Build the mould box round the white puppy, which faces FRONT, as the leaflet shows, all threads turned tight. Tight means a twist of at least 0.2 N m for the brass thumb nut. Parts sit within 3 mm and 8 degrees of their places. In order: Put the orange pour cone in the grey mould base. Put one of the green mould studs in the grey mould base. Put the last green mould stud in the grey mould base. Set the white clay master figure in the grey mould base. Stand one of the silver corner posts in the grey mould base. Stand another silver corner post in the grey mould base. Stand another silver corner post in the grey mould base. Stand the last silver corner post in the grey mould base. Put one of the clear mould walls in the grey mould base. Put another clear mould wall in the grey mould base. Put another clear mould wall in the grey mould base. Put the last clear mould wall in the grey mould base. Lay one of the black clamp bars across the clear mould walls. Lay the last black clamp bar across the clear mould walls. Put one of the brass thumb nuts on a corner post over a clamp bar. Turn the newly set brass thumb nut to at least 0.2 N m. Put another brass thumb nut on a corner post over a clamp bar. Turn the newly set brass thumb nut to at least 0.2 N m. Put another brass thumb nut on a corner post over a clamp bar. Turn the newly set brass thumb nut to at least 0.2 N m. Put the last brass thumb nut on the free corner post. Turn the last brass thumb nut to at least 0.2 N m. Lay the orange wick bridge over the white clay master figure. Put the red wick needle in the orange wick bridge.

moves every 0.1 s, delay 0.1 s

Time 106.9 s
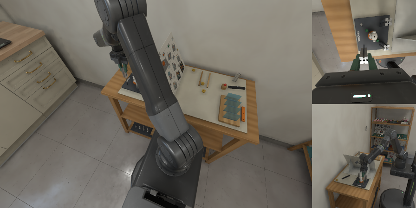C555 R447643415500600500593500463022e477531345

hold
hold
hold
R501505499
R501513499
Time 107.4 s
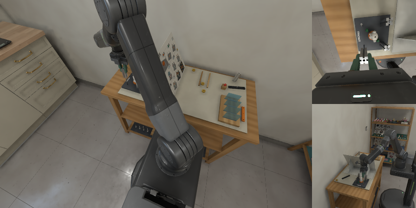C555 R447644415500600500593500463022e477531345

R501520499
R501523499
R501525499
R501523499
R501519499
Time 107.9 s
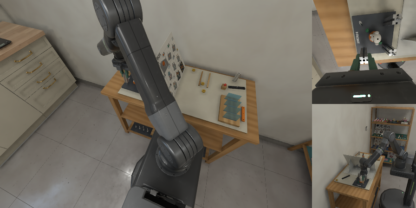C555 R447657415500600500593500463022e474536349

R501514499
R500510499
R500507499500500500510
R501503499500500500509
R501500499
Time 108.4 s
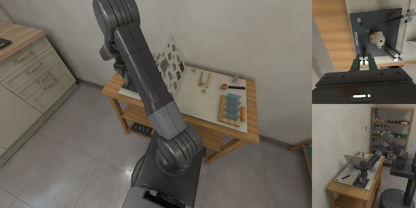C555 R447663415500600500593500463022e472540353

hold
hold
hold
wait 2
R500491499
R501480499
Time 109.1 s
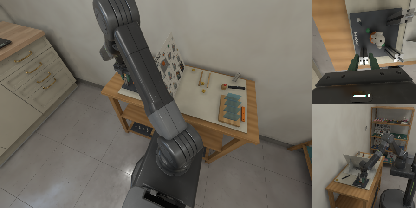C555 R447664415500600500593500463031e472540353

R501464499
R502450499
R507442499
R514441500500501500507
R523443501500503500500
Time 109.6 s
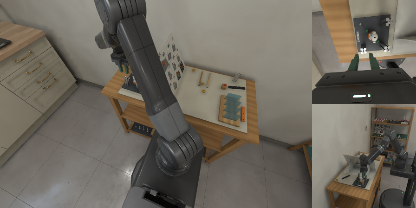C555 R448643415500600501593501463031e478530345

R530447501499503500500
R539453502499504500500
R546459502500505499500
R551464502500505499500
R553468502500505500500
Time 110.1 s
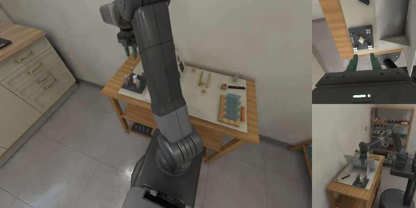C555 R469614416500600500590500455038e495518334

R555472503500505500500
R557474503500505499500
R558477503500506499500
R559481503500506500500
R561487503500506500500
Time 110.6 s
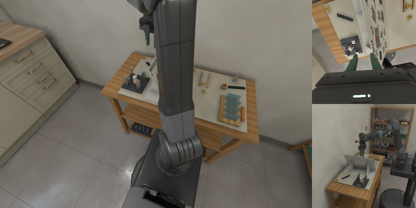C555 R496601418500600500585500447038e506514330

R562491502500506499500
R561497503500506499500
R561502503500506500500
R561509503500506500500
R560513503500506499500
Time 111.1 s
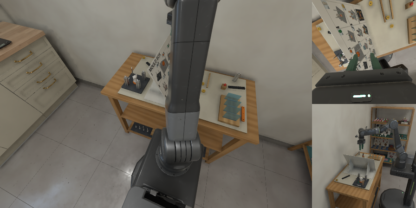C555 R529597421499600500579501438038e517514332

R559518503500506499500
R558521503500506499500
R557524502500506499500
R556525502500506499500
R555525502501506500500
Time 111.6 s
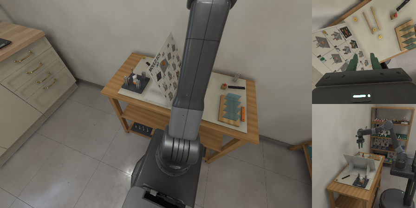C555 R561608423500600500571500430038e529519341

R555525503501506500500
R556525503500506499500
R556525503500505499500
R556525503500505499500
R555524502500506499500
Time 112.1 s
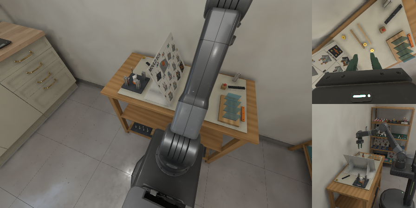C555 R592622425499600500563500422038e545530352

R555524502501506500500
R556525503501505500500
R556525503500505499500
R555525503500506499500
R554524503501506499500
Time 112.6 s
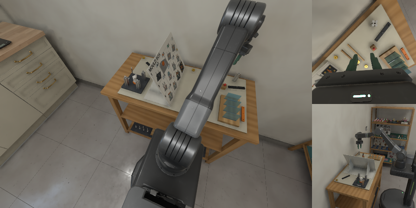C555 R625637427499600499554500416038e567553363

R551525502501505499500
R539527502500504499500
R524528502500503500500
R511522501
R503514499
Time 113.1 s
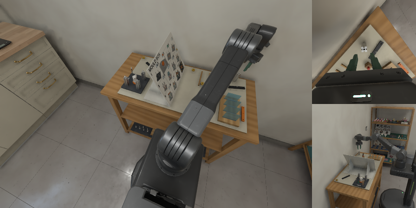C556 R647652428499600500547500412038e580574367

R499505499
R499501500
R499499500
hold
hold
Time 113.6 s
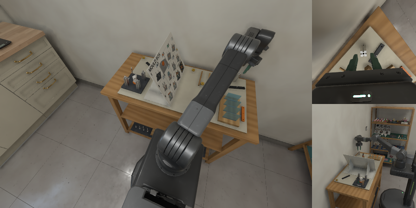C555 R647655428500600500547500412038e580575367

hold
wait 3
R498507500
R497516500
R497522500
R498522500
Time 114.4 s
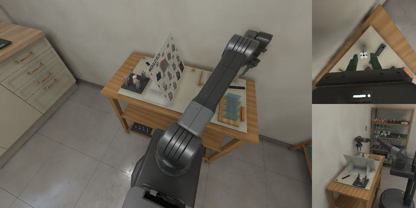C555 R647660428499600500547500412038e580576368

R498518499
R499511499
R499504499
hold
hold
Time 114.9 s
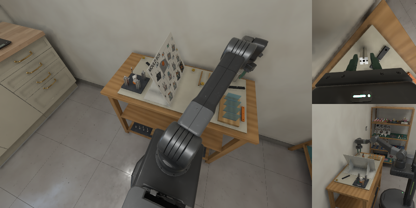C555 R647667428499600500547500412038e581580369

R499499500500500499462
R499499500
hold
hold
hold
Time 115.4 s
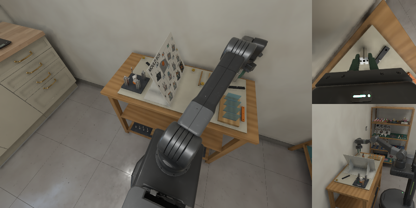C555 R647667428500600500547500412022e581580369

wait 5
R497498499
hold
hold
hold
R499491500
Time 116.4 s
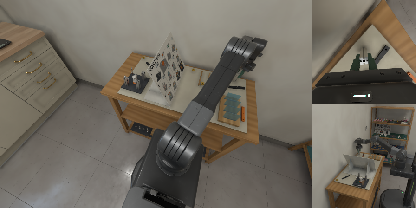C555 R646667428500600500547500412022e580579369

R497481500
R491466500500499500500
R482455499500498500500
R468453500500497500500
R456459501500496500500
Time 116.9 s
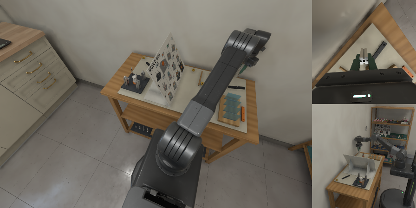C556 R642654428500600500548500412022e577570367

R448465502500495500500
R446468501500494501500
R445469501500494501500
R445470501499495500500
R445470502499495500500
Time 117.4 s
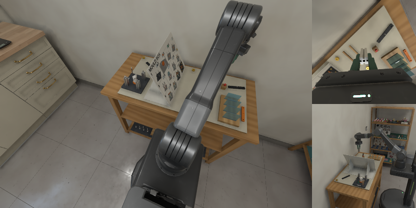C555 R613633430500600500557500418022e556542360

R446470502500494500500
R446469501500494501500
R446469501500494501500
R446470502500494500500
R446470501500495500500
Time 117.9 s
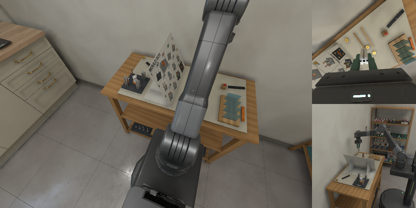C555 R587619431500600500565500424022e542531354

R446470501500495501500
R446470501500494501500
R446470502500494500500
R445471501500494500500
R444475501500494501500
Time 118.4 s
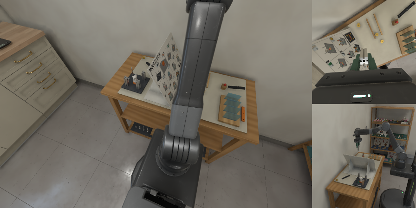C555 R557603432501600500573500431022e527522346

R443479502500494501500
R442484502500494500500
R441488501500494500500
R440494501500494501500
R439500501500494501500
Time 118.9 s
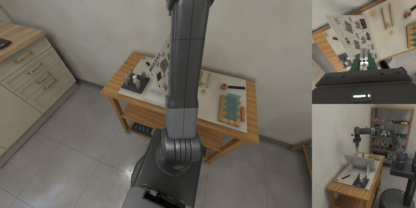C555 R522592434501600500581500441022e513519342

R440507501500493500500
R441511501500493500500
R442516502500494501500
R444521501500494501500
R445524501500494501500
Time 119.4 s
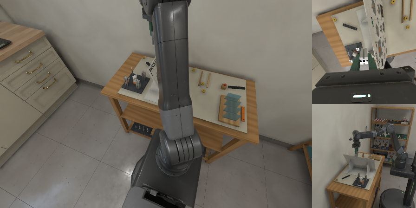C555 R493597435501600500587499450022e502522344

R446525501501494500500
R449529500501495500500
R452534500500495501500
R461541501500496501500
R470546500500497501500
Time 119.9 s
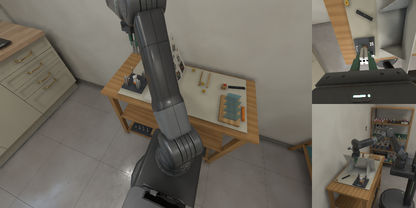C555 R462616436500600500592499460022e486532352

R482544499
R492537499501499500500
R498525499
R499515498
R500506498
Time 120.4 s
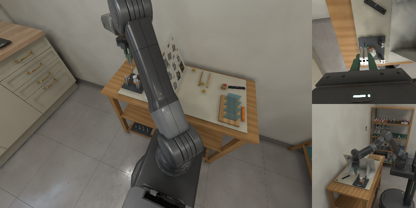C556 R455635436500600500593500463022e481538356

hold
hold
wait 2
R502499499
hold
hold
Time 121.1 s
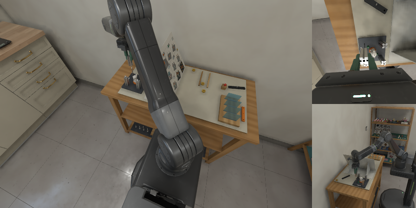C555 R455637436500600500593500463022e481539356

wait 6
R501500498
R502502498
R502503499
R501503499
R501504499
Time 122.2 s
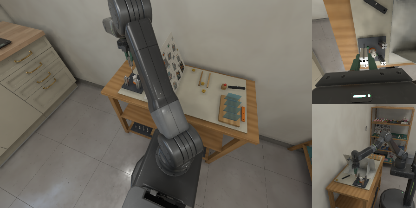C555 R455638436500600500593500463022e481539356

R501504499
R502503499
R501503499
R501504499
R500504499
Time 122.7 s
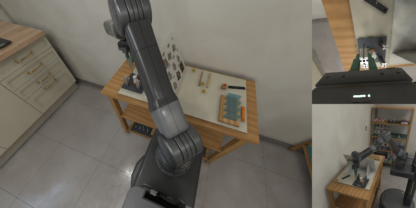C555 R455641436500600500593500463022e480540357

R501503499
R501503498
R501503498
R500504499
R500503499
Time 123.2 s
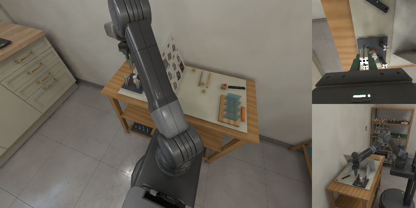C555 R455643437500600500593500463022e480541358

hold
R501500499
hold
hold
R500505499
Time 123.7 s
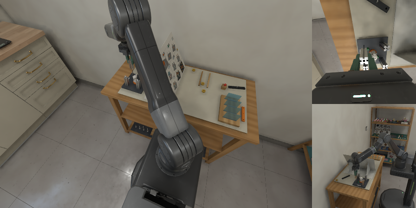C555 R455644436500600500593500463022e480541358

R500513499
R501520498
R501523498
R501524499
R501523499
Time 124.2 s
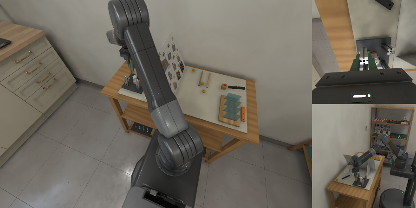C555 R455654436500600500593500463022e478544361

R500519499
R500514499
R501509499
R501507498500499500510
hold
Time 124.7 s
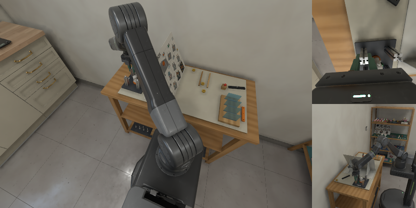C555 R456663436500600500593500463022e477549364

hold
hold
hold
hold
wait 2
R500491499
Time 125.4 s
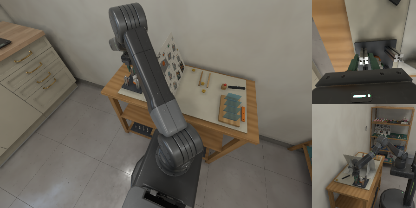C555 R455664436500600500593500463032e476550364

R501480499
R501462499
R502449498500501500500
R507441496500502500500
R513439494500503500490
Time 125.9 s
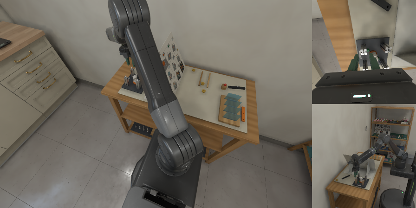C555 R456646436500600500593500462032e479543359

R521441491500506500500
R528445487500508500500
R536451484500510500500
R542456482500511500500
R546462480499512500500
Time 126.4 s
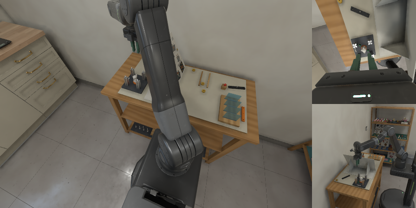C555 R471616430500600501587501450022e491527347

R549466478499513500500
R552470477500514500500
R554474476500515499500
R556480476500515499500
R557486476499515500500
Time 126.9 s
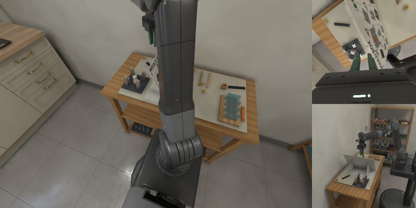C555 R498600419500600501571501429022e505515331

R558493475499516500500
R558499475500516499500
R558506475500515499500
R557512475500515500500
R556519476500515500500
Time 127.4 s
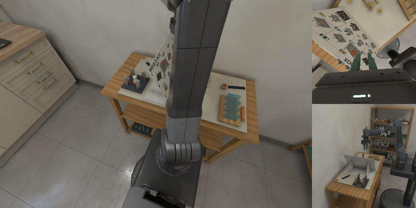C555 R529599406500600500547500412022e516509320

R554524477500515499500
R553527478500515499500
R552528478500514499500
R552529477499514499500
R552529477499514499500
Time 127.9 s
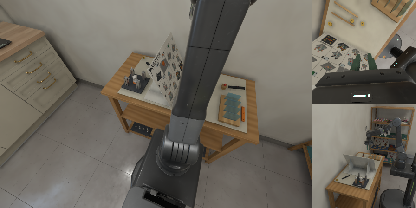C555 R558613393500600500521500402022e525509319

R552529478500514499500
R552529478500514500500
R552529478500514500500
R553529479500514499500
R552528478500514499500
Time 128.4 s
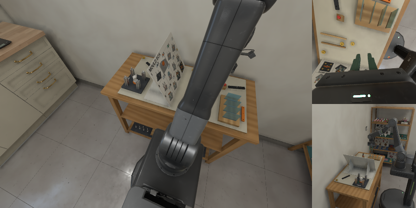C555 R587629381499600500494500400022e537513325

R552528478500514499500
R551528479500513499500
R548529480500513499500
R537530485500510499500
R524530490500506499500
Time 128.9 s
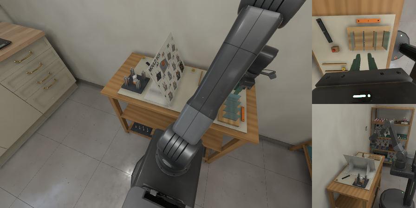C555 R615646370499600500468500405022e559523333

R512524495500503499500
R504515498
R500507499
hold
hold
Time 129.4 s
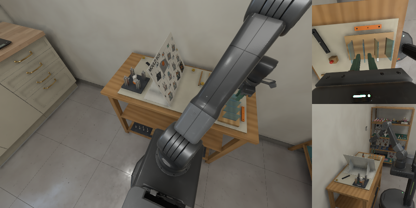C555 R618654368500600500465500406022e564527335

hold
hold
R498499500
R497499500
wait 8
R499507500
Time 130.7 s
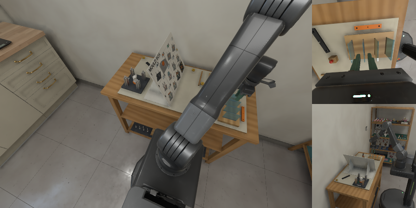C555 R618654368500600500465500406022e564527336

R498515500
R498521500
R499522499
R499518499
R499511499
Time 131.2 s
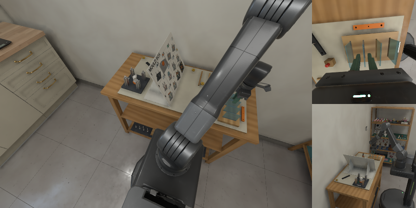C555 R618662369500600500465500406022e568531339

R499504499
hold
hold
R499499500500501500478
hold
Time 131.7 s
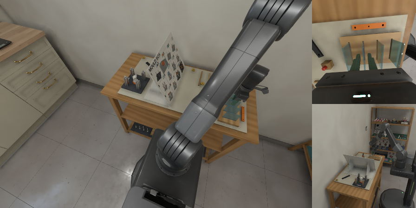C555 R618665368500600500465500406022e569533341

hold
hold
hold
hold
hold
hold
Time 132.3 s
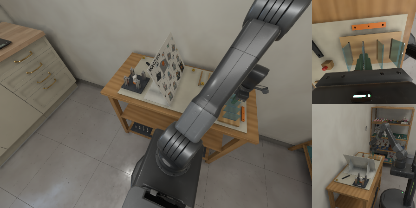C555 R618665369500600500465500406003e569533341

R499491499
R497482500
R491471502
R482463506
R468461511
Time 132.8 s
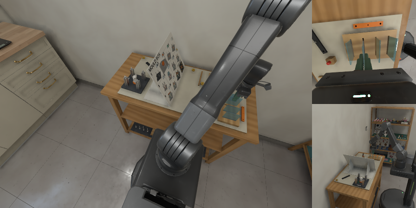C555 R615656369500600500465500406003e565529338

R456464515500499500500
R451466517500498500500
R451466518500497500500
R451466518500496501500
R451466518500495501500
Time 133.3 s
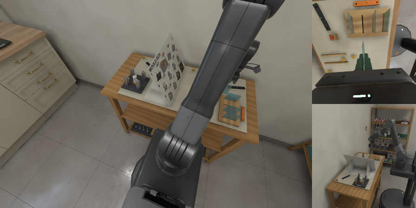C555 R589635379500600500469500405003e542515329

R451467518500493501500
R451467518500492500500
R451467519500490500500
R450467519500488501500
R451467519500486501500
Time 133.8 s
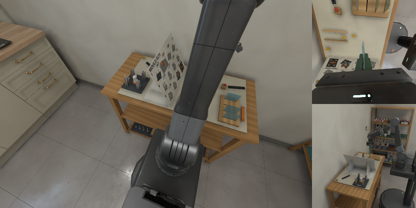C555 R566619389501600500483500401003e529510321

R451467520500484501500
R450469521500482501500
R450470521500481501500
R449472521500479501500
R448474522500477501500
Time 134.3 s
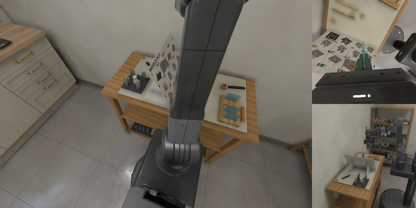C555 R539602400500600500515500401003e520508316

R447478523500475500500
R447481524500473500500
R446485525500471501500
R446491526500469501500
R446503524501468501500
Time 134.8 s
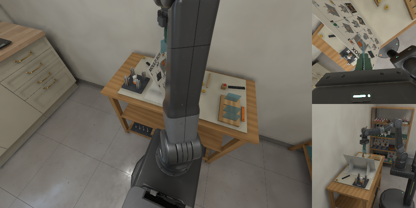C555 R509592413501600499561499421003e512510322

R448515520501470501500
R453530513500476501500
R459542507500482501500
R467550501500487500500
R473553496501492500500
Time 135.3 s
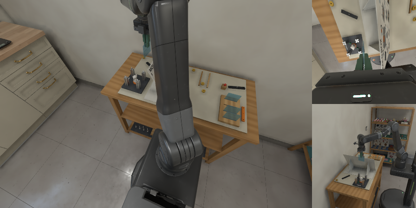C555 R484607421500600499590499456003e501517334

R478555493501495501500
R482554492
R486547493
R490537494
R494525495
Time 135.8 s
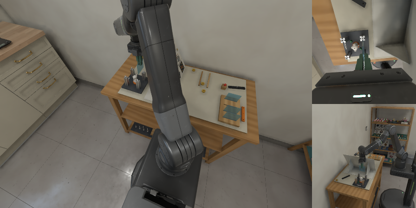C555 R473636418500600500593500462003e491525344

R498515497
R500506498
hold
hold
R501499499
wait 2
R502499498
